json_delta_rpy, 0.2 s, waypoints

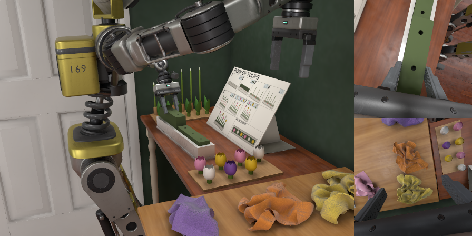R 418 -400 392, -8 0 -100, 0 100 0, 110. L 311 302 109, 5 -47 -88, -99 -11 0, 44. Base. Camera -81 -1122 546, 27 91 -31, 96 -29 -4

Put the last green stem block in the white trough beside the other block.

{"right": {"position": {"x": -0.3, "y": 0.1, "z": 0.1}}, "left": {"position": {"x": 0.9, "y": 0.3, "z": -9.5}, "grip": 0.31}, "base": {"forward": -0.2, "left": 0.0, "turn_left": 0.0}}
